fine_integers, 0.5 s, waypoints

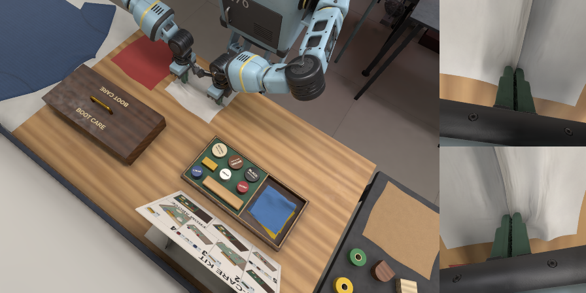R 356 -125 15, 0 1 -100, 100 -1 0, 2. L 360 55 16, 0 0 -100, -100 2 0, 2. Base. Camera 923 373 969, -38 -19 -91, -56 83 6
35637,-12538,1548,-22285,-22054,-79,190,35986,5499,1601,-21928,22453,-10,183,0,0,0

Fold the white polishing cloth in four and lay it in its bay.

36434,-12352,7607,-22388,-22058,-50,0,36659,5562,7821,-21934,22397,-8,0,4,4,0
